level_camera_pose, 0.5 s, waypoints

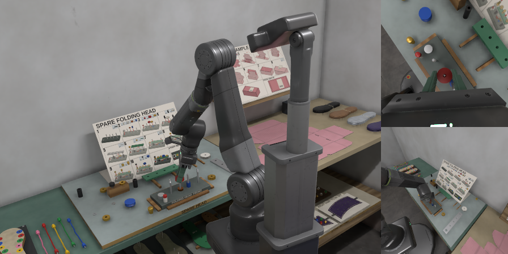R -100 796 1351, -34 94 -2, -5 0 100, 37. Base. Camera 1699, -3 39 92, 100 7 0
R475699588466594498495500600037 B500500500

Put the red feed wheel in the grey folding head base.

R475709588466594498495500600031
